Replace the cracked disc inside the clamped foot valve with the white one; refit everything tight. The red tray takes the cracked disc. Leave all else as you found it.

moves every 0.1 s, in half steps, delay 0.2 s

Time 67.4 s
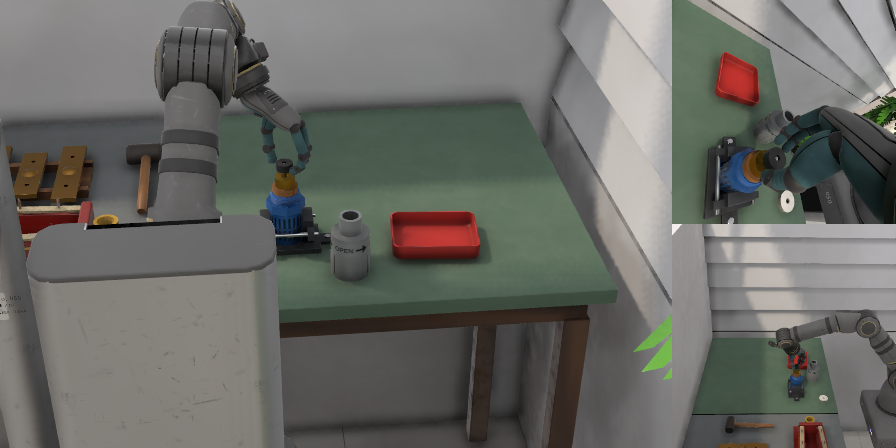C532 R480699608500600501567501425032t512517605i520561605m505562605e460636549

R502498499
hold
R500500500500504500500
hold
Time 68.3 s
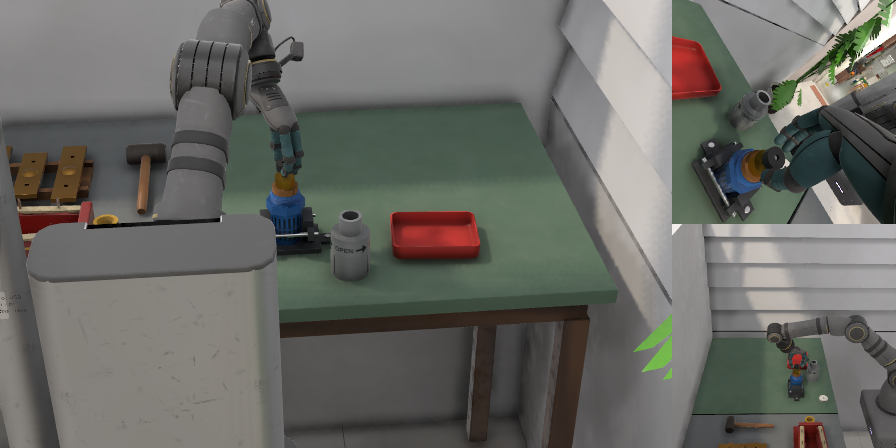C532 R480699608500600500540500408029t513519605i520560605m505560605e463641554

Rt500505500i500496500m500495500
Rt500499500i500496500m500495500
Rt500499500i500495500m500495500
Ri500495500m500500499
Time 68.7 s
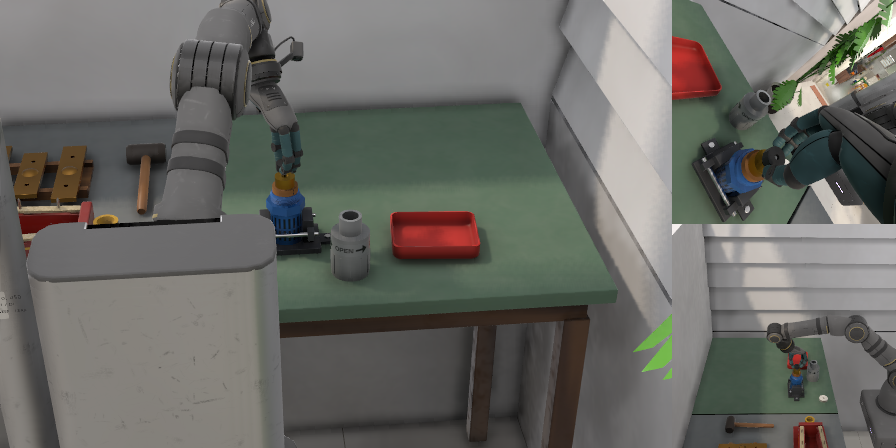C532 R480699608500600500540500408021t513521605i520555605m505554606e463641554

Rt500507499i500499500m500498499
Rt501514497i500498499m500496498
R501500502500498500500t501515496i499497498m500494498
R502500499500478500500t501511497m500495498
R502500499500448500500t501511497i499495498m500494498
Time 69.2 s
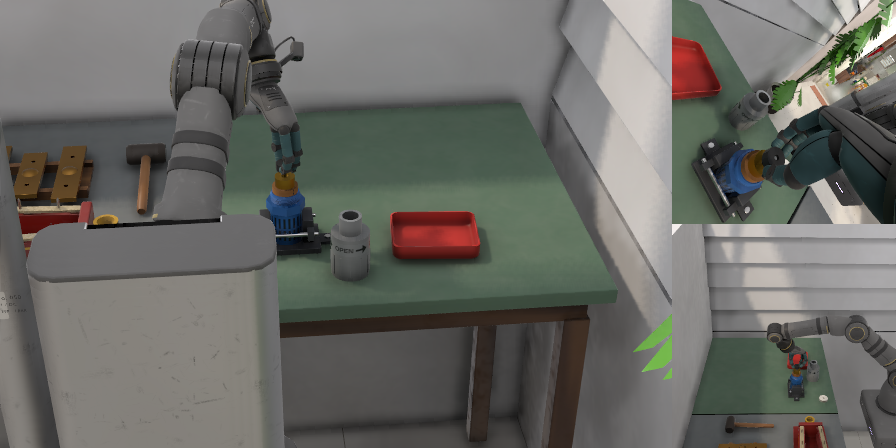C532 R480699608500600500540500409018t513523605i520554605m506554605e463641554

R502498499500408500500
R503498500500376500500i500495499
R503498500500354500500
R501498502500346500500t500513497m499494498
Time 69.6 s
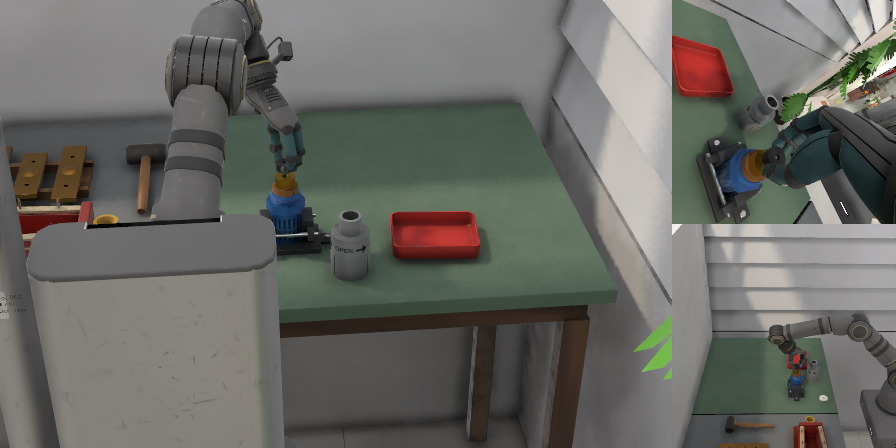C532 R480699608500600500572500431018t513523605i520554605m506553605e460635548

R501498502500342500500t501514496i499494499m499493498
R501498502500342500500t501516495i499494498m499492497
R500500500500340500500
R500500500500342500500
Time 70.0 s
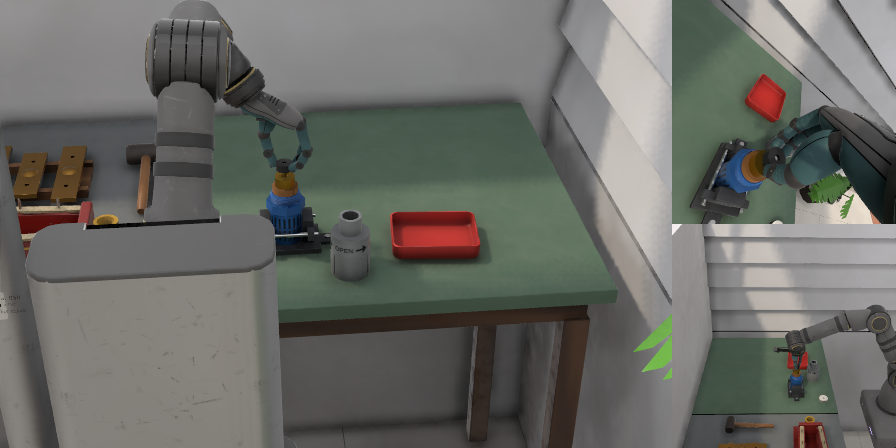C532 R480699608499600500600501509017t513523605i520553605m505553605e459624530

R499500498502356499500
R500500500502380499500
R500498500503400500500
R501498502501412502500
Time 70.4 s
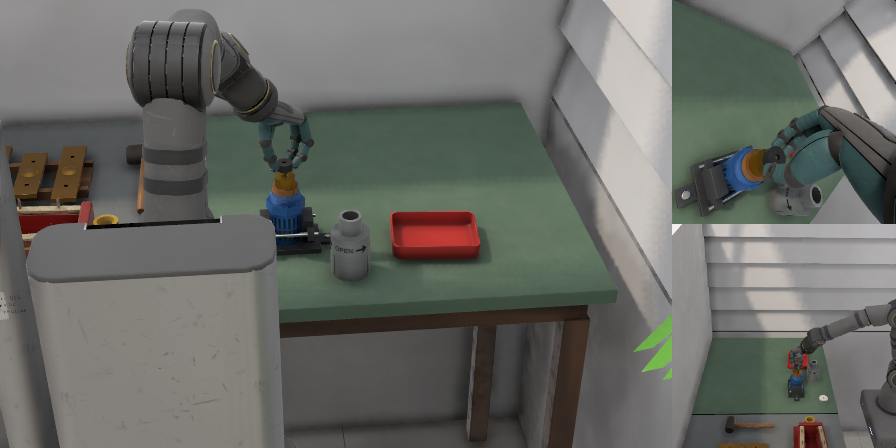C532 R480699608499600499568501573017t514524604i520554605m505554605e457620515

R501498502501416502500
R501500502501416502500
R501500502501416502500
R500500503501408502500
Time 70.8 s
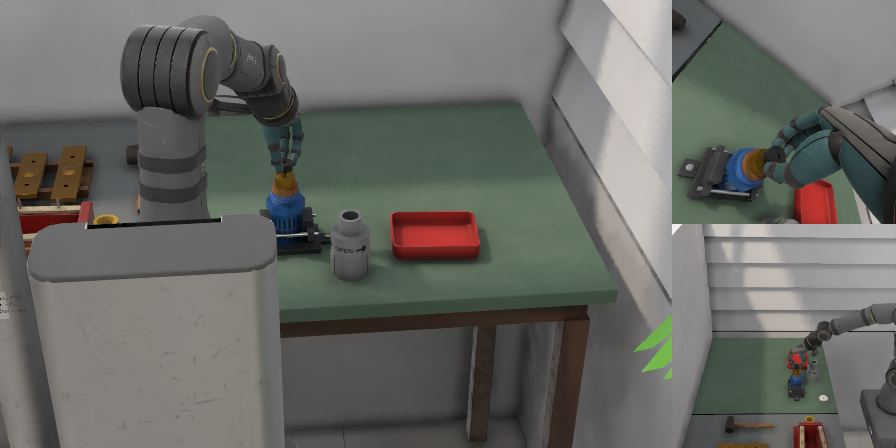C532 R480699608500600499525501597017t514525604i520554605m505554605e458620513

R500498503501388502500t499513496i498491498
R500498503501366504500
R500498503501348504500
R500498503501342504500e579548595
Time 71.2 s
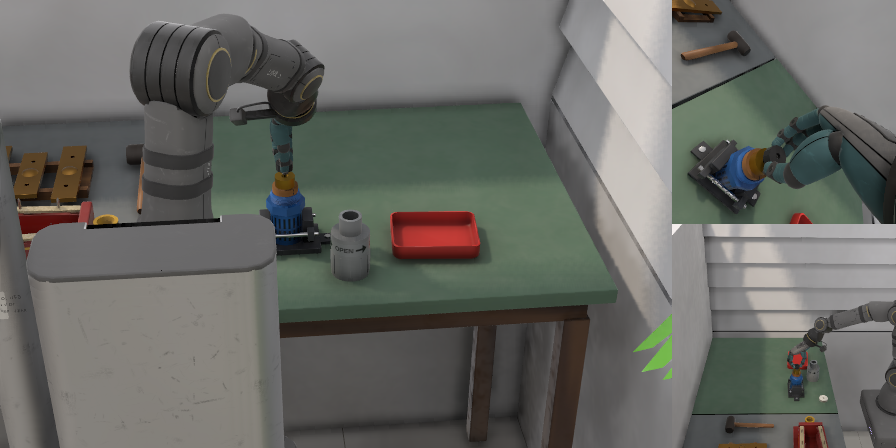C532 R480699608502600498473502596017t514525604i520554605m505554605e463621519

R498498501501340504500
R500496500499340506500
R500496500498340504500t500516496i499494498
R500496500498346501500
